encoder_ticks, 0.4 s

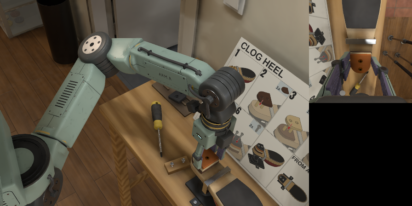R joints -46 106 68 110 -112 -105 10, 641 -84 946, 1 1 -100, -98 -19 -1, 51. Torso joints 557. Base. Camera 319 -461 1691, 28 60 -75, 91 -42 0
1520,3253,2818,3294,769,856,2164,51,557,0,0,2048

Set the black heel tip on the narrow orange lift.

1519,3251,2819,3295,770,856,2164,65,557,0,0,2048
